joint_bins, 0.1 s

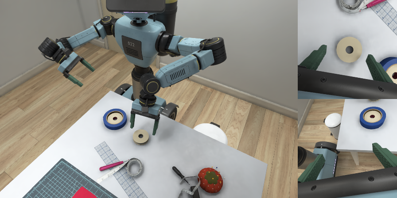R joints 74 29 -49 91 111 -89 138, 443 -42 893, -20 72 -66, 97 26 -1, 110. L joints -45 128 42 103 -85 62 55, 518 344 824, 38 8 -92, 20 -98 0, 92. Torso joints 41. Camera 906 607 1506, -59 -36 -73, -52 85 0

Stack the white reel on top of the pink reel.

128 128 128 128 128 128 128 255 123 131 128 124 127 124 129 201 128
